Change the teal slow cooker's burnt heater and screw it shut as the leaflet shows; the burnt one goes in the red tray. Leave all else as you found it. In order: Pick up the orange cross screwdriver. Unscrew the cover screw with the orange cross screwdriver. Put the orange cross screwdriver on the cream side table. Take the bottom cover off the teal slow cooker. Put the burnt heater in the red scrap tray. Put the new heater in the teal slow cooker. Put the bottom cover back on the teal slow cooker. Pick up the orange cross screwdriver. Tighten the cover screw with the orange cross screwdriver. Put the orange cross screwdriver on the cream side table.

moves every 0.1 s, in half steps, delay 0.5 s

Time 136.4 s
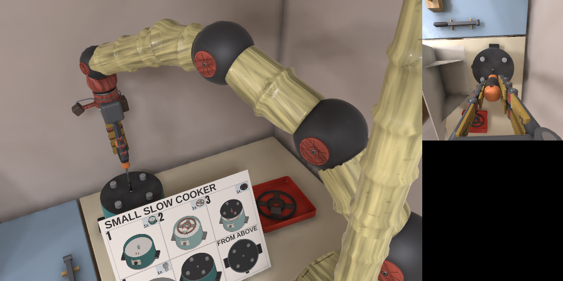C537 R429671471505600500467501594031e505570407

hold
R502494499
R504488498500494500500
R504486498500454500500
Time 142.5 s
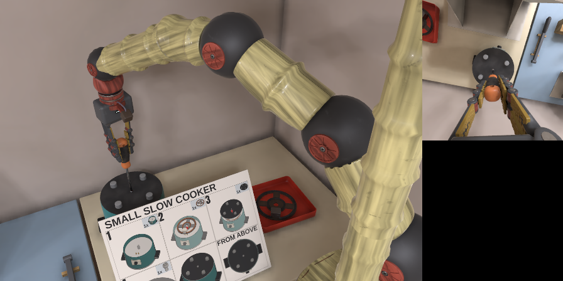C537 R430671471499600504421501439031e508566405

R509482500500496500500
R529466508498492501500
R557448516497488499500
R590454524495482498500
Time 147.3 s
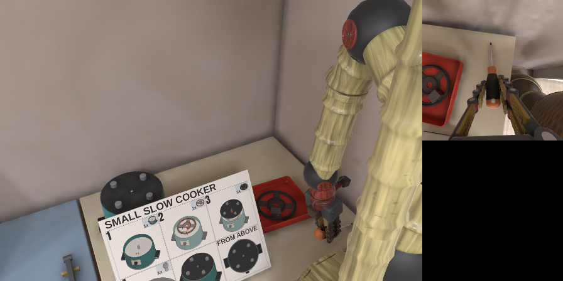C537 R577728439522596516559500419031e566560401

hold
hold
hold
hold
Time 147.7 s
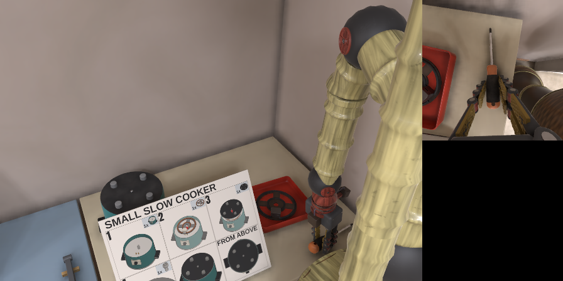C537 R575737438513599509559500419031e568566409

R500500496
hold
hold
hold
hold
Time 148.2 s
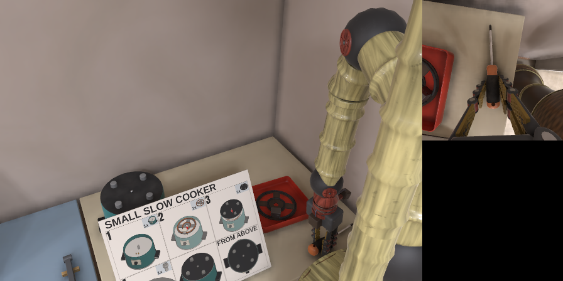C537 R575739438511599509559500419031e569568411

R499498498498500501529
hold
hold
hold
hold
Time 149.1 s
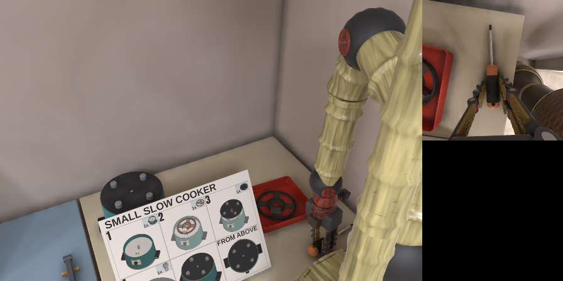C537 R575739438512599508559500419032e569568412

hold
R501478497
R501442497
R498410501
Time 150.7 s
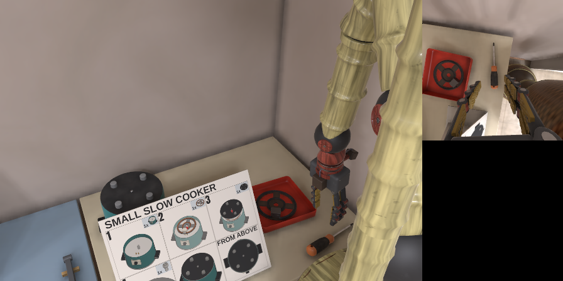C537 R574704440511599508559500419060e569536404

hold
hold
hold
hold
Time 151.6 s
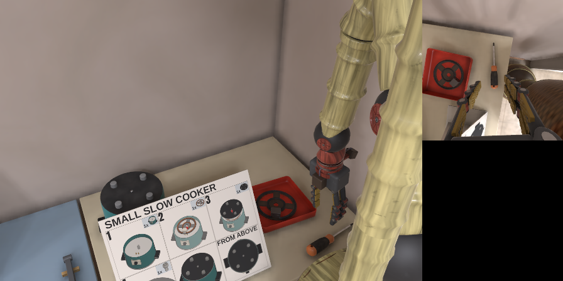C537 R574704440511599508559500419060e569536404

done
